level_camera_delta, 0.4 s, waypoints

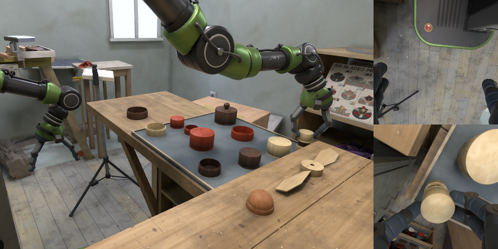R 397 323 780, -3 100 1, -96 -3 28, 35, tips 0 -25 144, 12 27 146, -12 27 146. L -448 496 837, 0 100 0, -78 0 -62, 126, tips 0 75 145, 12 -74 147, -12 -74 147. Base. Camera 1196, 2 37 93, 100 -4 0

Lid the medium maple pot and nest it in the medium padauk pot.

R500510500500500500485t500527490i500474491m500474491 L500500500i500500500m500500500 B500500500
